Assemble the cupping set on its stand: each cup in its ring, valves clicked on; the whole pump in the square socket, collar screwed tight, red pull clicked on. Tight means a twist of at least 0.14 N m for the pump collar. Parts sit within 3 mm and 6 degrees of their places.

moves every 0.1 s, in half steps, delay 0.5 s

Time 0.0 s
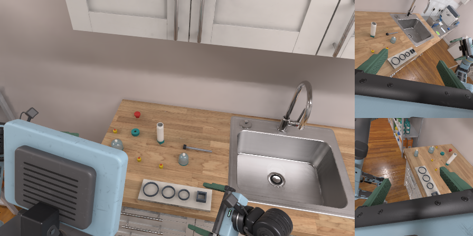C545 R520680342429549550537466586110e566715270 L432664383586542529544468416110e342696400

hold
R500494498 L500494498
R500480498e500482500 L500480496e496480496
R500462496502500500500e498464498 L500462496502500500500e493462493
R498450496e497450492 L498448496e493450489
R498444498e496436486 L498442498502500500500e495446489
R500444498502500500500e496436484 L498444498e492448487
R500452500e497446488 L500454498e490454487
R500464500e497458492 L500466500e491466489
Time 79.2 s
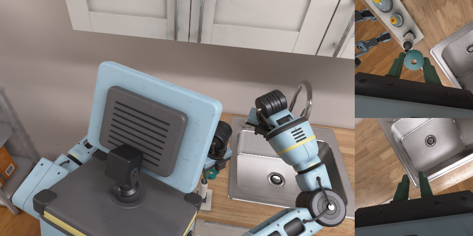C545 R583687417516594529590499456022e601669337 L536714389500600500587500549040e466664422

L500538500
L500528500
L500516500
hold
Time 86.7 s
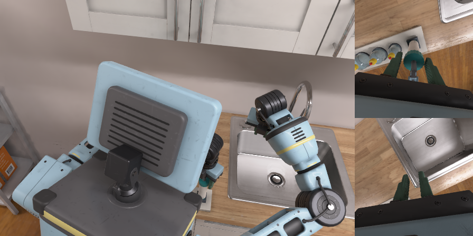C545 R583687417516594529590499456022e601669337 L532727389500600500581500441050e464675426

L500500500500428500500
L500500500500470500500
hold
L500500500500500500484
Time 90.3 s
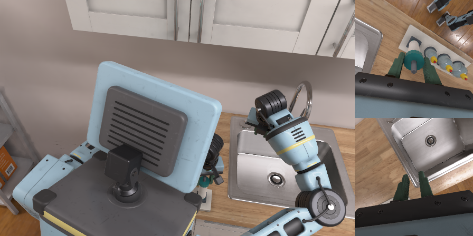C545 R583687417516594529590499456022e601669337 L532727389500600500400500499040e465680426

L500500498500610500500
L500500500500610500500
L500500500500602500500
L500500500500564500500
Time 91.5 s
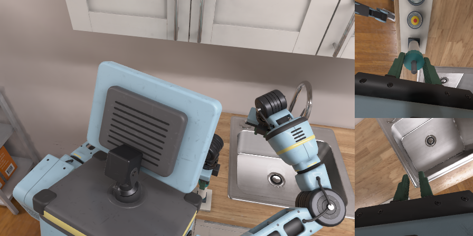C545 R583687417516594529590499456022e601669337 L532727389500600500535500594040e465682426

L500500500500454500500
L500500500498412498500
L500500500498394498500
L500500500500390500500
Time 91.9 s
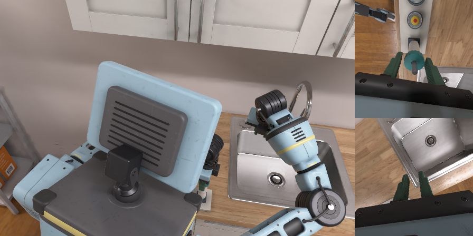C545 R583687417516594529590499456022e601669337 L532727389500600500535500594050e465682426

L500500500500390500500
L500500500500390500500
L500500500500390500500
L500500500500390500500
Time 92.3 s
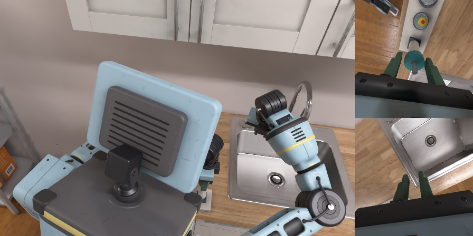C545 R583687417516594529590499456022e601669337 L532727389500600500502500600050e465682426

L500500500500390498500
L502500500500390498500
L500500500500390498500
L500500500498390500500
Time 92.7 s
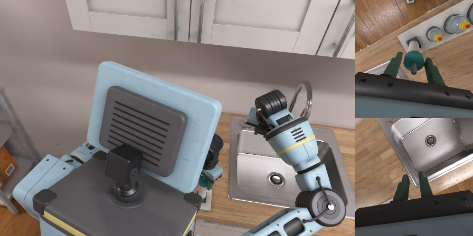C545 R583687417516594529590499456022e601669337 L532727389499600500421500561050e465681426

L500500500498390500500
L500500500500390500500
L500500500500390500500
L500500500500390500500
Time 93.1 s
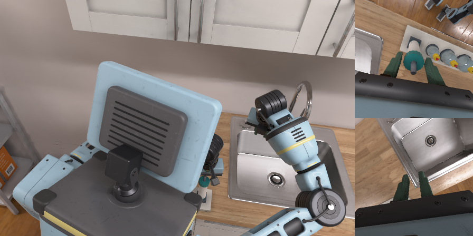C545 R583687417516594529590499456022e601669337 L532727389500600500400500494050e465681426

L500500500500390500500e498486500
L500500500500390498500
L500500500500390498500
L500500500500390500500
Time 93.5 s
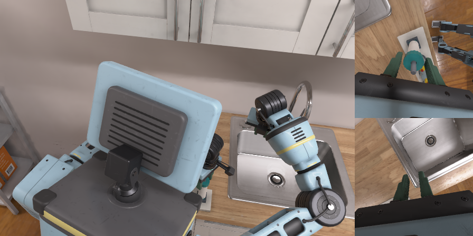C545 R583687417516594529590499456022e601669337 L532727389499600500437499422050e465680426

L500500500500390500500
L500500500500390500500
L500500500500390500500
L500498500500390500500
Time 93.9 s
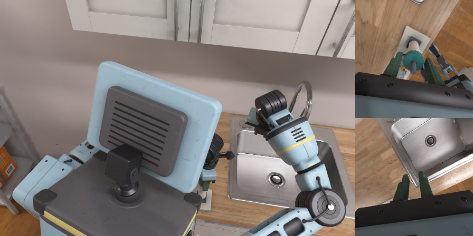C545 R583687417516594529590499456022e601669337 L532727389500600500525500403050e464677426

L500498500500390500500
L500500500500390498500
L500502500500390498500
L500500500498398500500
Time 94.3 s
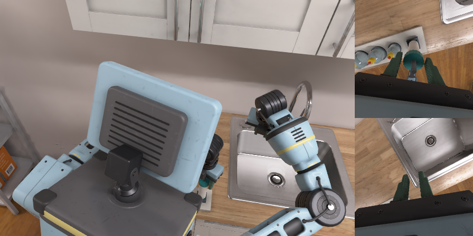C545 R583687417516594529590499456022e601669337 L532728389500600500583500444050e464676426

L500498500498436500500
L500500500500476500500
hold
L500500500500500500484
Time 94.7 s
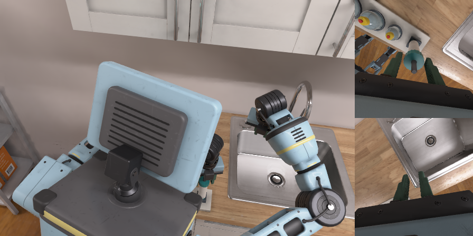C545 R583687417516594529590499456022e601669337 L532727389500600500594500533050e464673426

hold
hold
hold
hold
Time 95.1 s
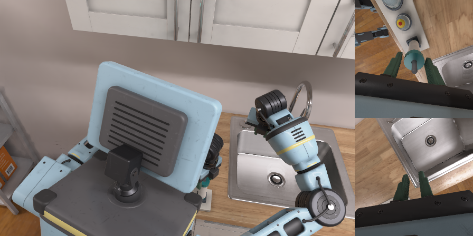C545 R583687417516594529590499456022e601669337 L532727389500600500574500567050e464672426

hold
hold
hold
hold
L500500500500500500490
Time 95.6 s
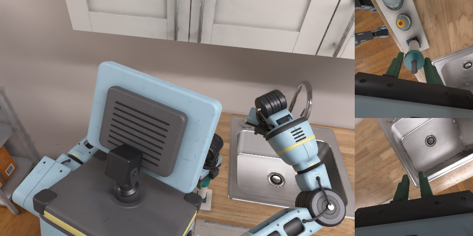C545 R583687417516594529590499456022e601669337 L532727389500600500574500567041e464672426

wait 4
L500500500500546500500
L500502500500592500500
L500502500500610500500
L500502500502610500500
L500502500502610500500
L500502500500610500500
L500502500500610500500
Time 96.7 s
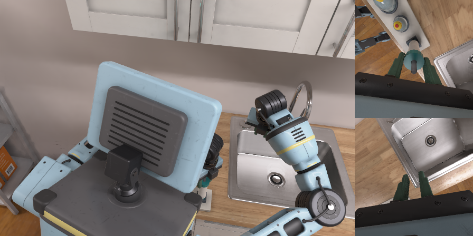C545 R583687417516594529590499456022e601669337 L532727389500600500588501548040e464672426

L500502500500610500500
L502502500500610500500
L502502500500610500500
L500502500500610500500
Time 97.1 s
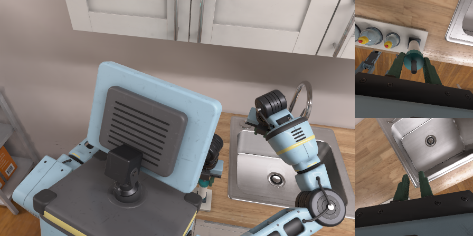C545 R583687417516594529590499456022e601669337 L532727389500600500591500458040e464676426

L500502500500612500500
L500502500500612500500
L502502498500610500500
L502502498500610500500
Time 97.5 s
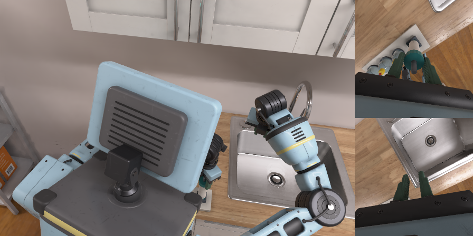C545 R583687417516594529590499456022e601669337 L532727389499600499541500409040e464677426

L500502498500610500500
L500502500500610500500
L500502500500610500500
L500502500500610500500
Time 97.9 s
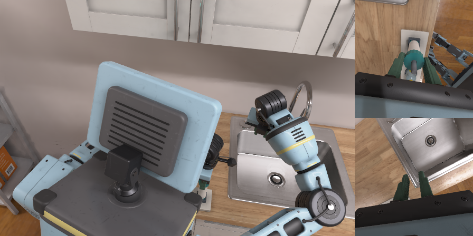C545 R583687417516594529590499456022e601669337 L532728389499600500450499413040e464679426

L500502500500610500500
L500502500500610500500
L500502500500610500500
L500502498500610500500
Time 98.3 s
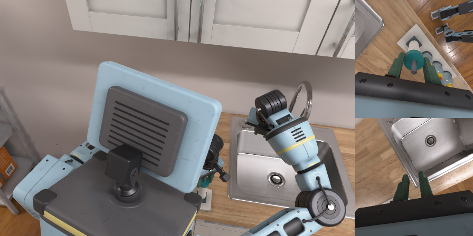C545 R583687417516594529590499456022e601669337 L532728389499600500403499478040e465680426

L500502498500610502500
L502502500500612502500
L500502500500610500500
L500502500500610500500
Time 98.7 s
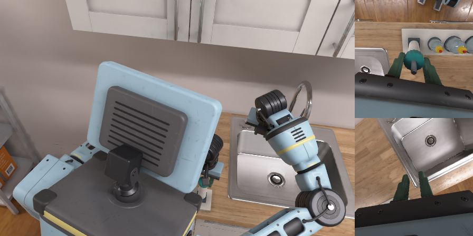C545 R583687417516594529590499456022e601669337 L532728389500600500418500557040e465682426

L500502500500602500500
L500502500500564500500
L500502500500524500500
hold
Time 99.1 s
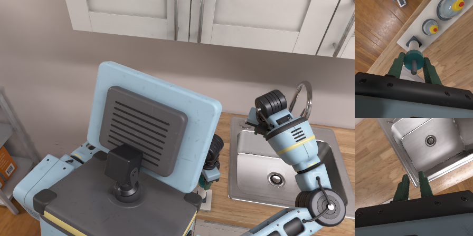C545 R583687417516594529590499456022e601669337 L532728389500600500486500599040e465682426

hold
L500502500500498500514
L500502500500498500509
hold
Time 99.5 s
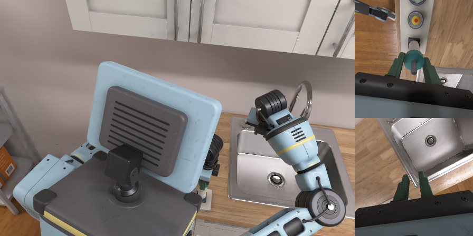C545 R583687417516594529590499456022e601669337 L532728389500600500535500594040e465683426

hold
L500500500500492500500
L500500500500454500500
L500500500500414500500
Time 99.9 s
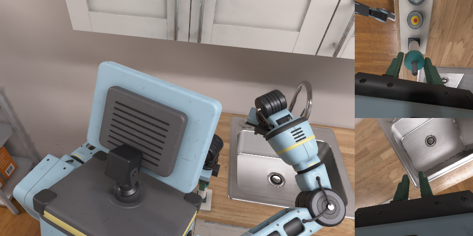C545 R583687417516594529590499456022e601669337 L532728389500600500535500594051e465683426

L500500500500394500500
L500500500500390498500
L500500500500390498500
L500500500498390500500
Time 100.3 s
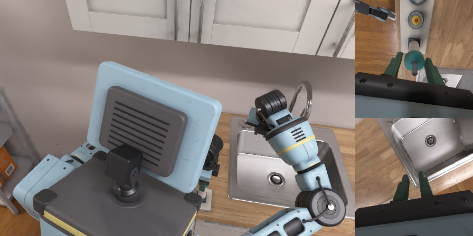C545 R583687417516594529590499456022e601669337 L532728389500600500521500598049e465683426

L500500500498390500500
L500500500500390500500
L500498500500390498500
L500500500500390498500
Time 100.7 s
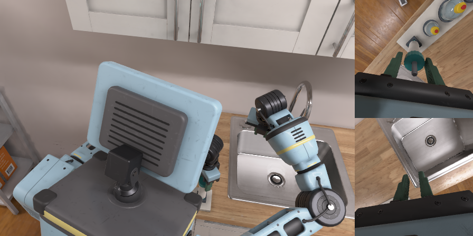C545 R583687417516594529590499456022e601669337 L532728389500600500444500583049e465682426

L500500500500390500500
L500500500500390500500
L500500500500390500500
L500500500500390500500
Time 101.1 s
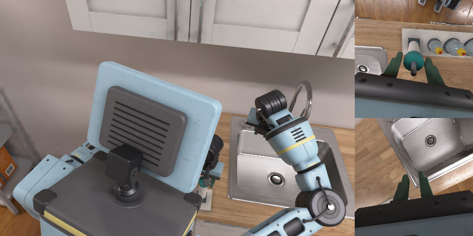C545 R583687417516594529590499456022e601669337 L532728389499600500403499524049e465682426

L500500500500390498500
L500500500500390498500
L500500500500390500500e500486498
L500500500500390500500
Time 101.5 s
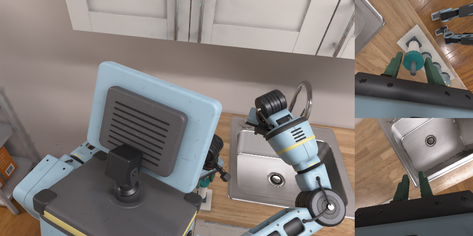C545 R583687417516594529590499456022e601669337 L532728389499600500423499437049e465681426

L500500500500390498500
L500500500498390498500
L500500500498390500500
L500500502500390500500
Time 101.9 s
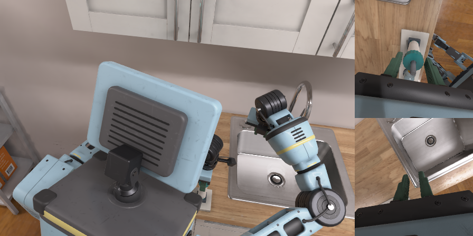C545 R583687417516594529590499456022e601669337 L532728389500600500484500401049e464680426

L500500500500390500500
L500500500500390500500
L500500500500390500500
L500500500500390500500
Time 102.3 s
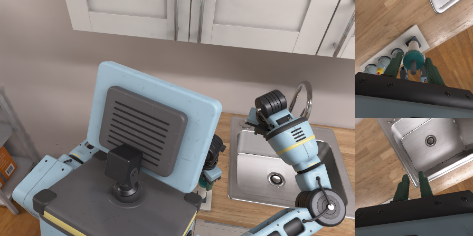C545 R583687417516594529590499456022e601669337 L532728389500600499570500428049e464677426

L500500500500390500500
L500500500500396498500
L500498500500436498500
L500498500500478500500
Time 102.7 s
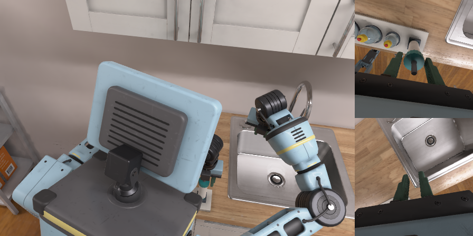C545 R583687417516594529590499456022e601669337 L532728389500600500600500493049e464676426

hold
L500502500498500500485
hold
L500500500500500500500
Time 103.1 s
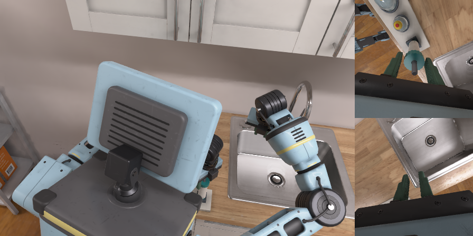C545 R583687417516594529590499456022e601669337 L532728389500600500575500566049e464673426

hold
L500500500500506500500
L500500500500538500500
L500500500500570500490
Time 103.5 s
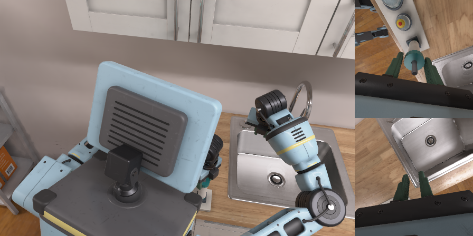C545 R583687417516594529590499456022e601669337 L532728389500600499574501567041e464673426

L500500500500586500500
L500500500502590500500
L500500500502590500500
L500500500500588500500
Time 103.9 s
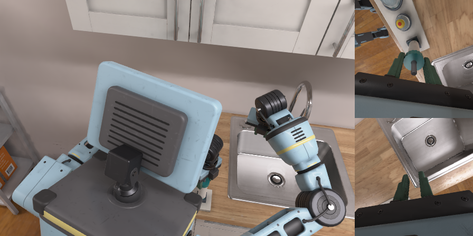C545 R583687417516594529590499456022e601669337 L532728389500600500582501558041e464674426

L502500500500588500500
L502500500500588500500
L500500500500580500500
L500500500500572500500
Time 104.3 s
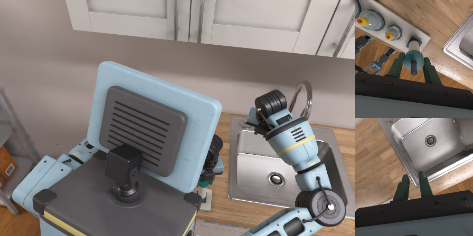C545 R583687417516594529590499456022e601669337 L532728389500600500600500496041e464676426

L500500500500568498500
L500500500500566498500
L500500500500566500500
L500500500500564500500
